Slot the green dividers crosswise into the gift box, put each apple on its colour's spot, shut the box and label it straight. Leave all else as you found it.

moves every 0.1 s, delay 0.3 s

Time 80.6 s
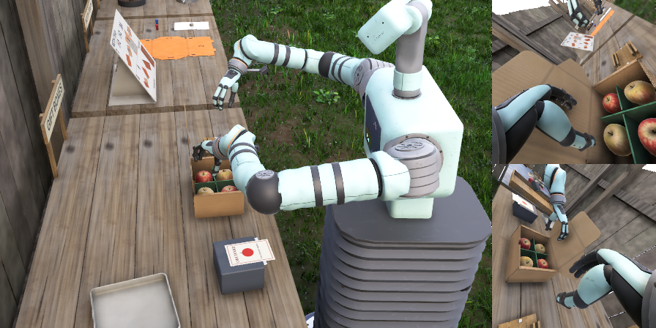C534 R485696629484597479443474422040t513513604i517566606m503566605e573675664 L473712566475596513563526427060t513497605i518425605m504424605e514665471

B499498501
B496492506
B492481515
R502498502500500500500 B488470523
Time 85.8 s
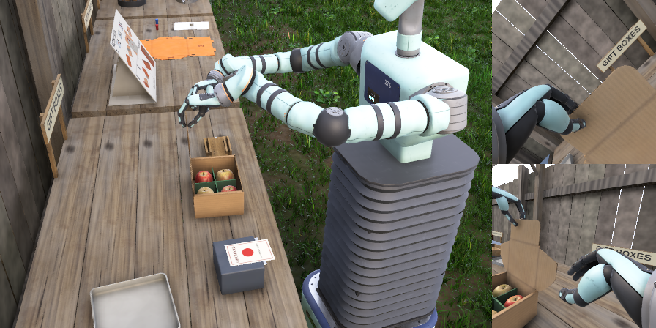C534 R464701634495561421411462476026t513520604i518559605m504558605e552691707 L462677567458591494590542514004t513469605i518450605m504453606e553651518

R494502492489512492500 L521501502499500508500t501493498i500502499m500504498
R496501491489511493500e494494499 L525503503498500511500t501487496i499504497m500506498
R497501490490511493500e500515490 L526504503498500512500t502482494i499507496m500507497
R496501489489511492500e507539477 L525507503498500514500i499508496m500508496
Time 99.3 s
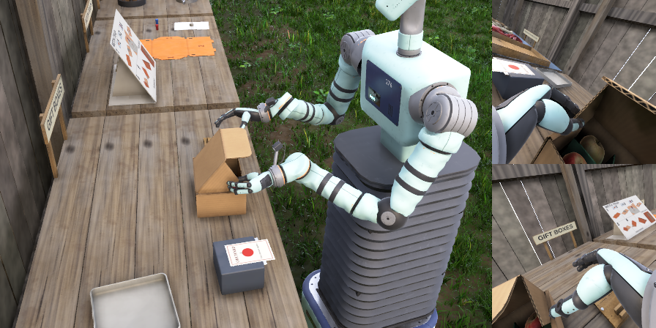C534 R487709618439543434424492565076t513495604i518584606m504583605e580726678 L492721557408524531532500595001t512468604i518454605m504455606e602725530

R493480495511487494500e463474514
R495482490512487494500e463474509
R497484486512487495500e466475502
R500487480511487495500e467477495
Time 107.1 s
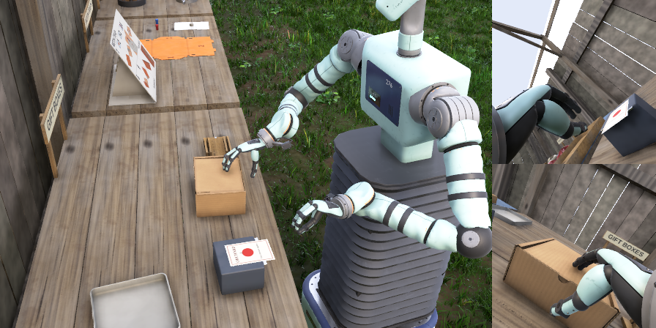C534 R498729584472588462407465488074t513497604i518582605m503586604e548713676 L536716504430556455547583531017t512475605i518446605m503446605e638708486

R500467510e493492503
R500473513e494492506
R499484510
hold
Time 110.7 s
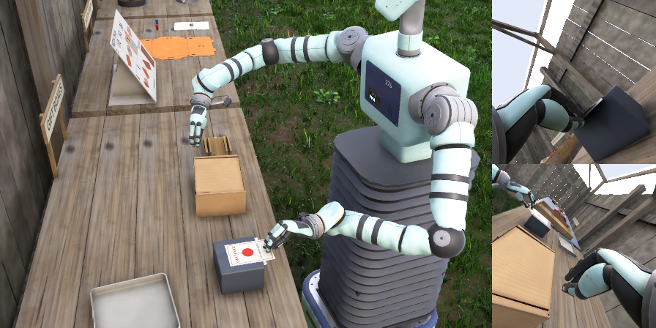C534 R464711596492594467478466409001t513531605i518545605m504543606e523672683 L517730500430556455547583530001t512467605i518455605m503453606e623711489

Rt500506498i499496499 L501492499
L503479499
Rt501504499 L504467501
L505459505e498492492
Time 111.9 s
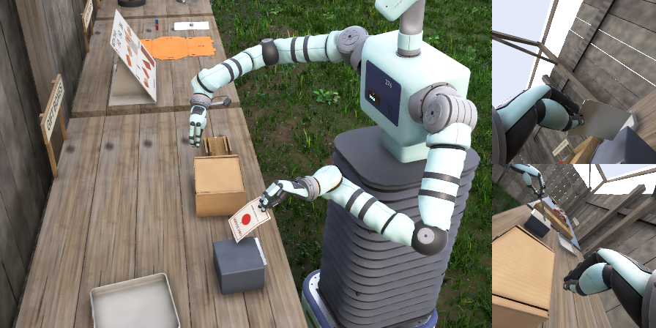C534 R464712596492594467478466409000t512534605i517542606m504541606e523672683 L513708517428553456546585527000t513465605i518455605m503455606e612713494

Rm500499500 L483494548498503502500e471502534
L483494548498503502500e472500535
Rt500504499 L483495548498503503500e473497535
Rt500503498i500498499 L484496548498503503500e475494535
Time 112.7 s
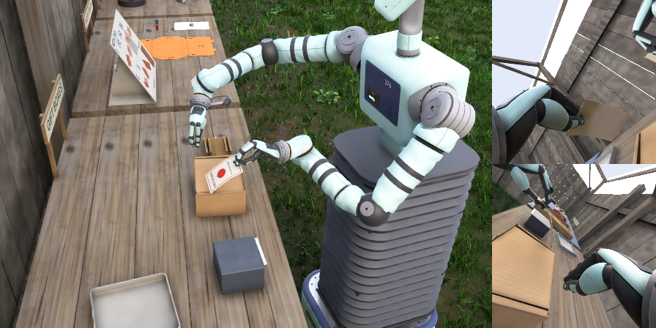C534 R464712596492594467478466409000t512534605i518542605m504541605e523671683 L496704561421544457541590518000t513465605i517455605m504455606e587716526

L498508515495506505500
hold
L501499500
hold
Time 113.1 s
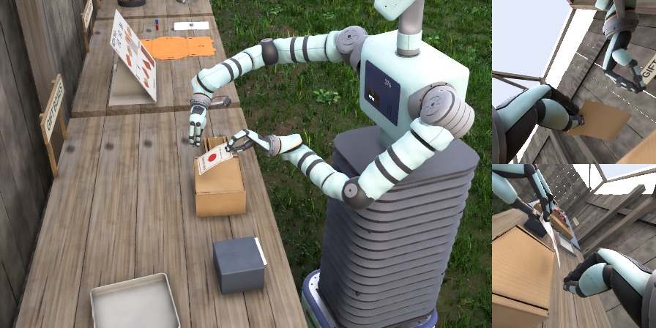C534 R464712596492594467478466409000t512533604i518540605m504541605e523671683 L490706579414532460532595506000t513465605i517455605m504455606e580712537

Rt501505499 L501499499
R503500497 L501501499498501500500
R507503490t500504499i501500500 L502505499495502499500
R509504486 L503509500494502499500
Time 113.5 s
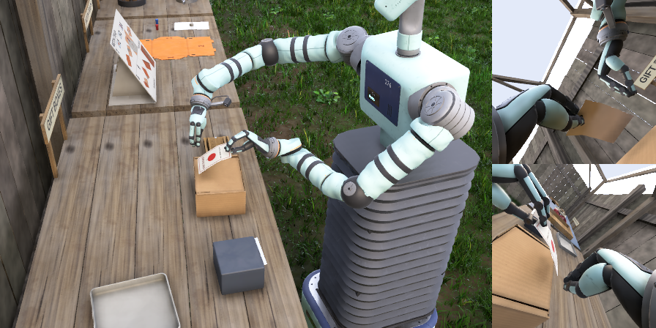C534 R464712596492594467478466409000t512533604i518540605m504541605e523671683 L490707581412530462531595503000t513465605i517455605m504455606e579712537

R509504485 L504512500496502500500
R509505485i500501500e497500493 L505513500498501500500
R510505485 L506515500
R510505485 L506515500
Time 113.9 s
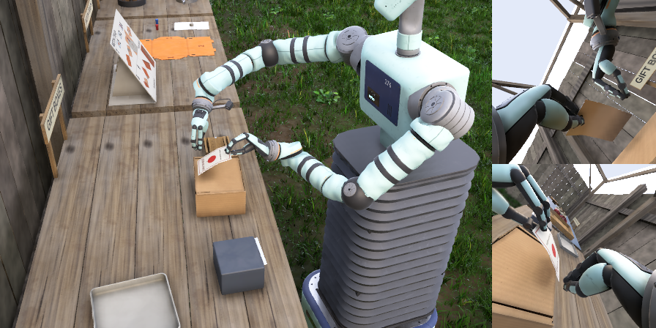C534 R467714592492594467478466409000t512533604i518540605m504541605e522672681 L490711581412528462532595496000t513465605i517455605m504455606e580712535

R510504485 L506513500
R507503489 L506512500
R504500495 L506513500
L505509500
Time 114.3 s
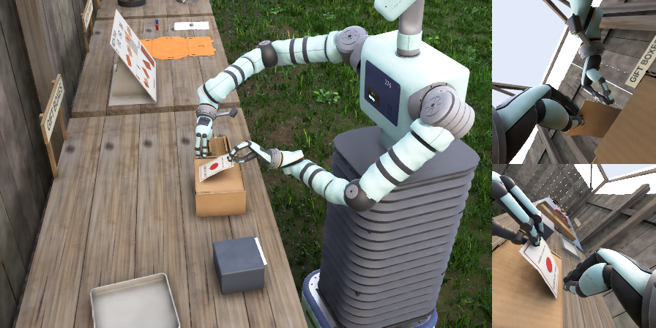C534 R470717585492594467478466409000t512534604i518540605m504541605e521672678 L492718581412527462532595494000t513465605i517455605m504455606e582715536

hold
L501499500
R501499499
hold
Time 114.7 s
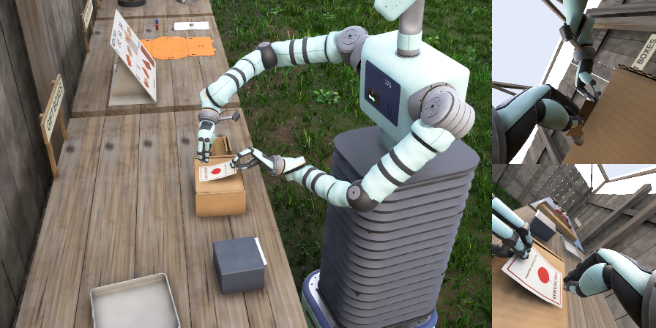C534 R471717583492594467478466409000t512534604i518541605m504541605e521673678 L494723581412527462532595494000t513465605i517455605m504455606e584716537

hold
hold
R503498500 L502498498
Lt499495498m500501499
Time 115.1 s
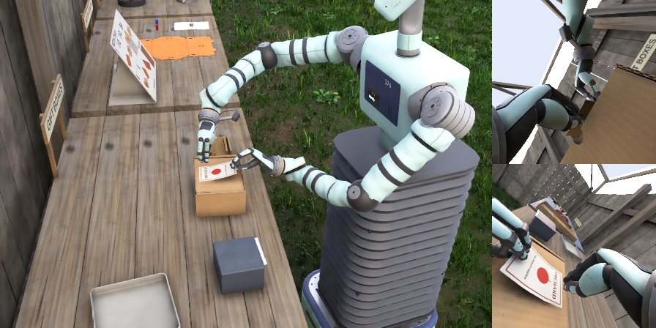C534 R471718583492594467478466409000t512534604i518541605m504541605e521673677 L494723581412527462532595494000t513465605i517455605m504455606e584716537

R502498499
hold
hold
hold
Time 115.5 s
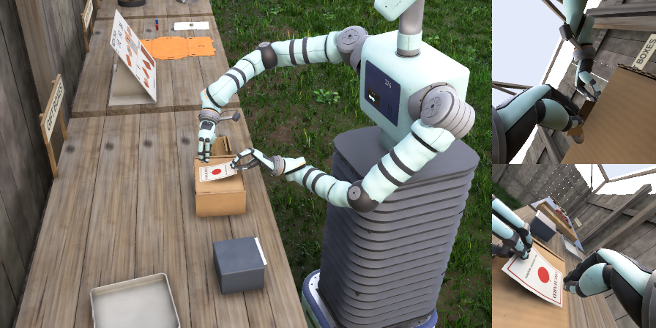C534 R472718584492594467478466409000t512534604i518541605m504541605e521673678 L494723581412527462532595495000t512465604i517455605m504455606e584716537

hold
hold
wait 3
Rt500503498
hold
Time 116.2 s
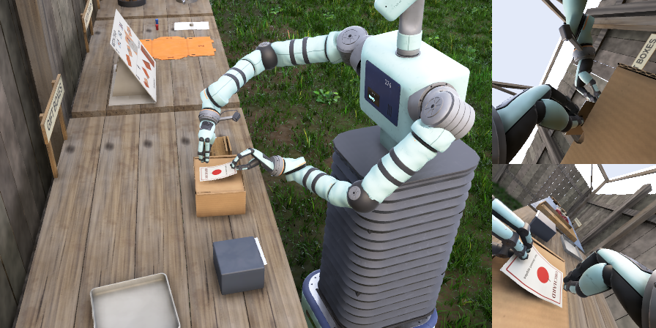C534 R472718583492594467478466409000t512533604i518540605m504541605e521673678 L494723581412527462532595494000t512465604i517455605m504455606e584716537

hold
R503505493t500504499 L501499501500499500500
R504512487 L501499501500498500500
R504513488 L501499501
R503512492 L501498500
R503510497 L500496499
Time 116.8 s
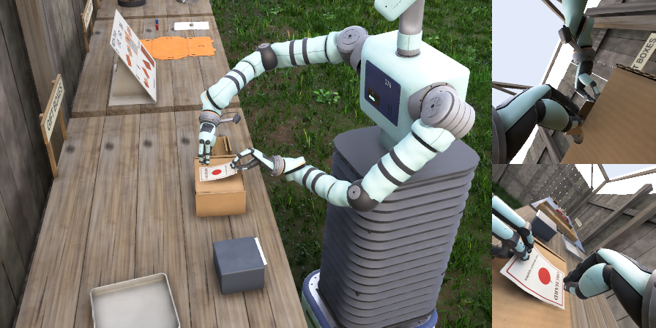C534 R472721581493594467478466409000t511533604i518540605m504541605e520675675 L494723581412527461532595495000t512465604i517455605m504455606e584716538

R503508499 L499494499t500497499i500502499
R502506500t501505498i500500499m500499499 Lt500499500i500501500m500501500
Rt501503499 L500498499t500501500i500499500m500499500
Lt500501500i500499500m500498500
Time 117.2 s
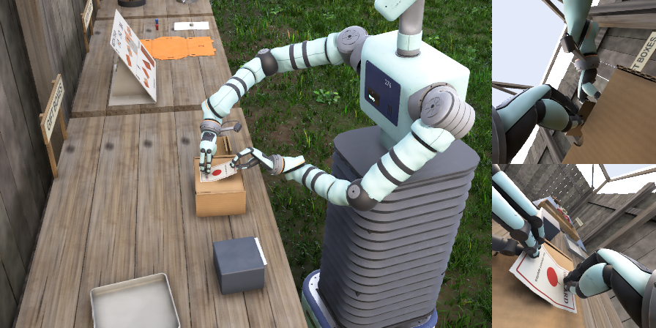C534 R473725579492594466478465409000t511535603i518541605m504541605e521677673 L494722581412527461532595495000t512465604i517455605m504455605e583716539

Lt500502500i500498500m500497500
Ri500500499 Lt500503500i500497500m500497500
Lt500507500i500494500m500494500
Lt501508500
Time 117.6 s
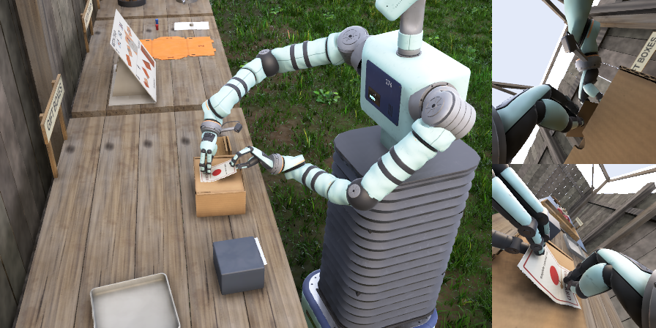C534 R473725579492594467478466409000t511536603i518541605m503542605e521678673 L493722581412527461532595495000t512466605i517454605m504454605e583715538

Lt501508500
Ri501500500
Rt500501499i501501500
hold
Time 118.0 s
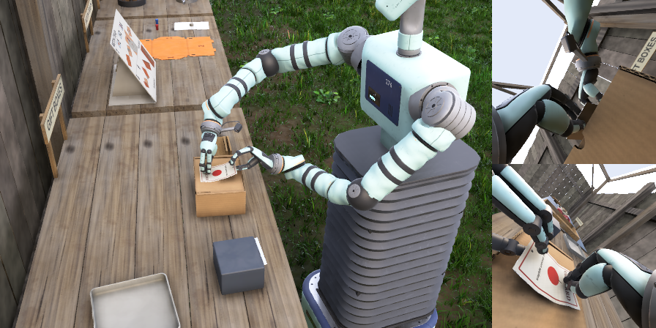C534 R473725579492594467478466409000t511536603i518541605m503542605e521678673 L493722581412527461532595495012t512473605i517449605m504448605e583715538

L502499499
hold
Rt501502500 L502498500t500499499
Ri499500499 L503498500t500498499
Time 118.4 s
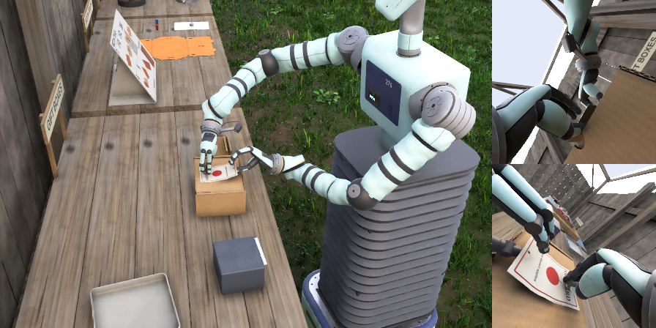C534 R473725579492594467478466409000t511536602i519541605m503542605e521678673 L493722581412527461532595495016t513476605i517448605m504448605e583716538

Rt501503500
Ri499499499 L504498500t500497500
Rt501503500 L504498500t500497500e498499499
Ri500498499 Lt499496500
Rt502504500
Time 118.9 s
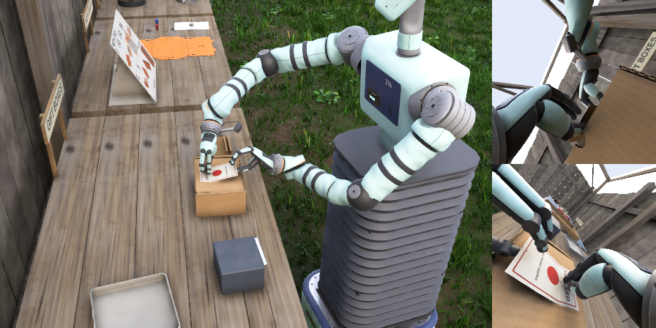C534 R473725579492594467478466409000t511536602i518541605m503542605e521678673 L494722581412527461532595495016t513476604i517448605m504448605e584716538

Ri499498499 Lt499497499
Ri499498499 Lt499497499
hold
R501505499 L502499499t499500500
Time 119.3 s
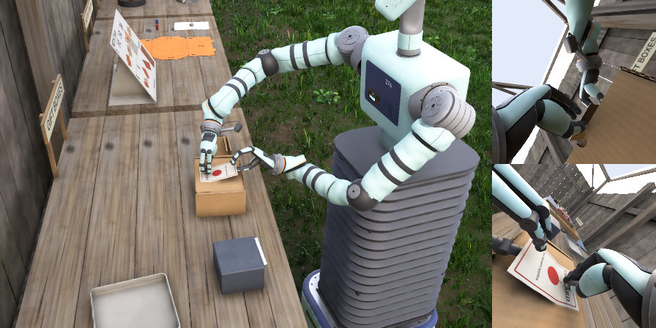C534 R473725579492594467478466409000t511537603i519540605m503542605e521678673 L494722581412527461532595495014t513474605i517448605m504448605e583716538

R501506499t502503499i500498499 Lt500501501
L501499499
Rt501502499i500499499 Lt500501500
hold
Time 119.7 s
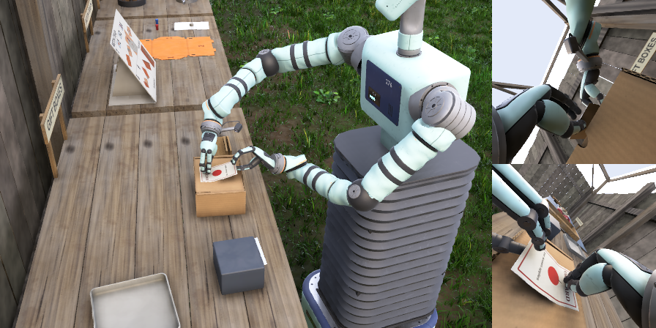C534 R473725579492594466478466409000t511537603i518541605m503542605e521678673 L495722582412527461532595495012t513472604i517448605m504448605e584716538

Rt501501499 L501499499
hold
Rt501502500 L501499499
hold
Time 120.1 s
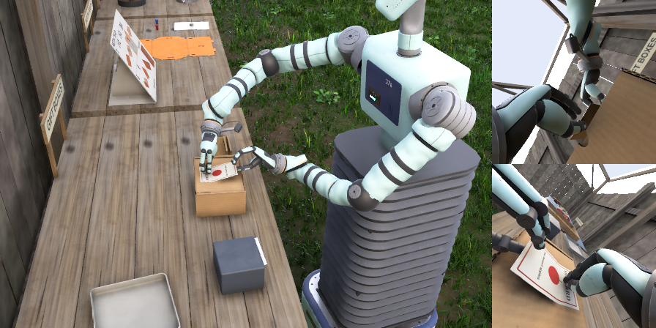C534 R473725579492594466478466409000t511538603i518541605m503543605e521678673 L495722582412527461532595495013t512473604i517448605m504448605e584716538

Rt502503500i499498499
hold
hold
hold
hold
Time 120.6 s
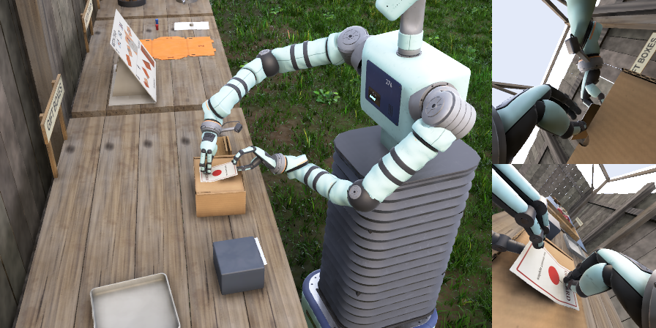C534 R473725579492594466478465409000t511538603i518541605m503543605e521678673 L496722582412527461532595495013t512473604i517448605m504448605e584716537

L500500499
L499500499
hold
hold
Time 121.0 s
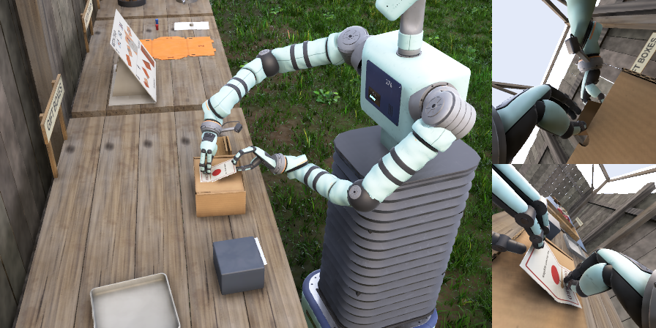C534 R473725579492594466478465409000t511538603i518541605m503543605e521678673 L496722582412527461532595495013t512473604i517448605m504448605e584716537

hold
L511499499
R500504498 L521498498
R501498498 L526495490
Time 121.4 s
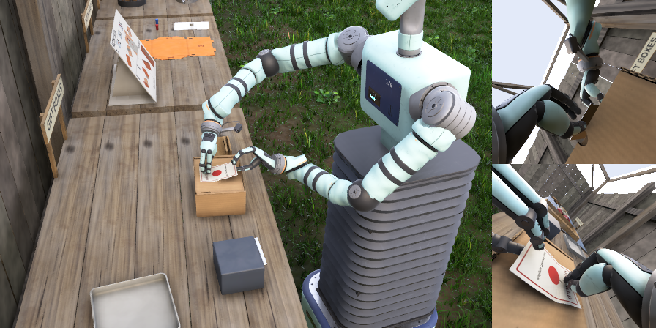C534 R473725579492594466478465409000t511538603i518541605m503543605e521678673 L495722582412527461532595495013t512473604i517448605m504448605e584716538

R504492498 L525491479t500503500i501497500m500497500
R517491500 L515485467500499497500t500509500i501491500m500491500e510499463
R530495502500500501500t503505499 L505479458500499495500t500514500i500486500m500486500e505492457
R523504503 L499476454501500494500t500518500i500483500m500484500e504488457
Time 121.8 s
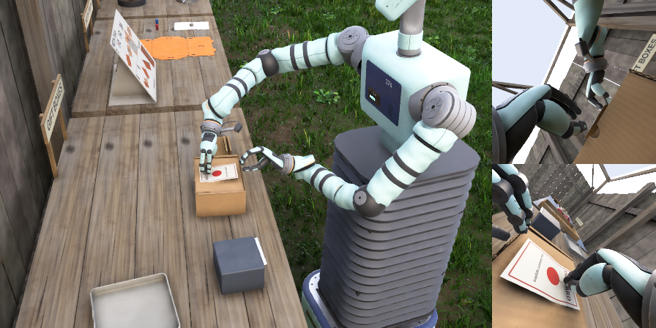C534 R473725579492594467478466409000t510536603i518540605m503542605e521677674 L504721579412528461532594495013t512473604i517448605m504448605e591720529

R509511502 L496477453501500493500t500519500i500482500m500482500e504485459
R502508500 L494478453501499493500t500519500i500482500m500482500e504483461
R501504499 L493478455501499493500t501518499i500485500m500481499e504482464
R501498498t502502499i500498499 L493481461500500494500t501513499i500490500e504483470
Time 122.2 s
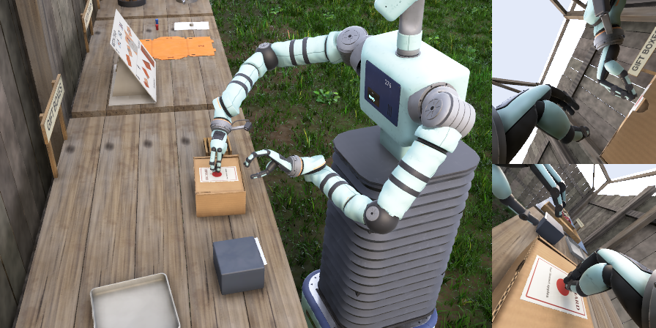C534 R481724580491594467478466409000t511536604i518540605m503542605e521674678 L506713563415535461539592496038t512486604i518435605m504435606e592716515

R504492498 L495485470500500496500i500493499e503486477
R519491500t502501499i500499500m500498499e498485507 L499491484t500503499m500497500e501492488
R533495504 Le500497497
R526504504i501501500 L502497500500499500500
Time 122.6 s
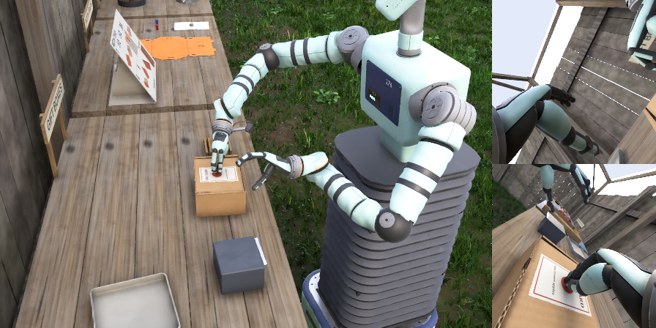C534 R482725580492594467478466409000t510537604i518540605m503543605e521674679 L503704542419545462550587497081t513509604i518414605m503412605e595707496

R510511503
R502509500 L500500500500500500500
R500503500t501503499i500499499m500498499
R500494498
